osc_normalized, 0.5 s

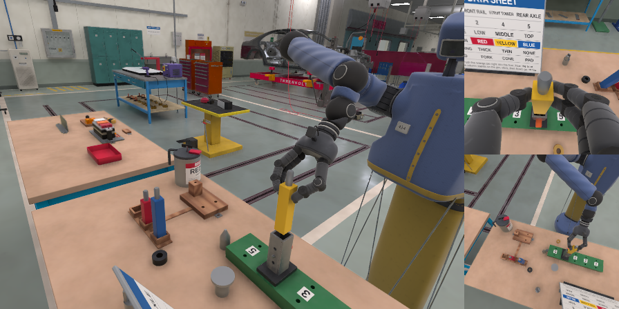R 890 193 319, 67 23 -70, 33 -94 0, 28, tips 0 -25 176, 15 26 178, -15 26 178. Base. Camera 1260 673 657, -36 -85 -39, -93 38 5

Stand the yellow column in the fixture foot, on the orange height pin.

[-0.016, -0.001, -0.053, 0.004, -0.012, -0.014, 0.83, 0.000, 0.000, 0.000, 0.000, 0.000, 0.000, 0.000, 0.000, 0.000, 0.000, 0.000, 0.000]
